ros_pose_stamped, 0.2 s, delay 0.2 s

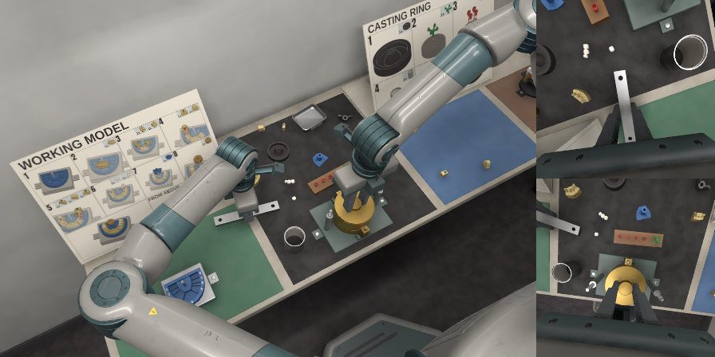R 457 -9 941, 0 0 -100, -2 -100 0, 31. L 593 217 866, 0 0 -100, -98 22 0, 24. Base. Camera 162 344 1810, 45 -20 -87, -47 -88 -4
right_pose: {position: {x: 0.4573, y: -0.0094, z: 0.9410}, orientation: {x: 1.000, y: -0.009, z: -0.001, w: 0.001}}
right_gripper: {position: 0.0311}
left_pose: {position: {x: 0.5931, y: 0.2173, z: 0.8659}, orientation: {x: -0.625, y: 0.781, z: 0.001, w: 0.001}}
left_gripper: {position: 0.0237}
base: {forward: 0.0000, left: 0.0000, turn_left: 0.000}

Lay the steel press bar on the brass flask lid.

right_pose: {position: {x: 0.4572, y: -0.0095, z: 0.9412}, orientation: {x: 1.000, y: -0.009, z: -0.001, w: 0.001}}
right_gripper: {position: 0.0481}
left_pose: {position: {x: 0.5931, y: 0.2171, z: 0.8657}, orientation: {x: -0.625, y: 0.781, z: 0.001, w: 0.001}}
left_gripper: {position: 0.0012}
